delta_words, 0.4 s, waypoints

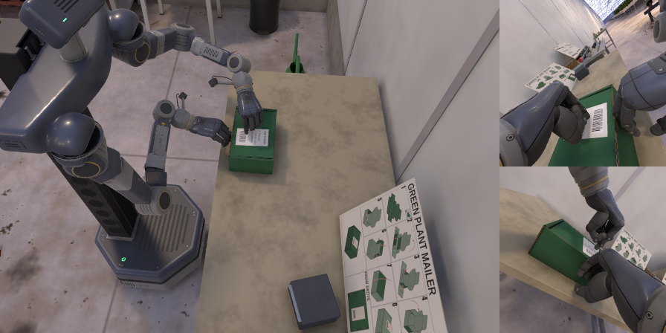R -86 1072 837, 42 90 -4, 90 -43 -10, 17, tips 15 32 124, 21 62 125, 4 64 126, -13 63 121, -28 65 109. L 6 1009 817, 10 91 -41, -22 42 88, 0, tips 21 -44 80, 18 -41 122, 6 -43 75, -10 -40 66, -22 -39 59. Base. Camera 1119, 1 83 55, 100 -1 0

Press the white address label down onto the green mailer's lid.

R down 1 tipaway 0 close 1t500500500i500500500m500500500l500500500 L right 64 down 15 near 21 tipaway 0t500500500i499494502m500500500r500500500l500500500
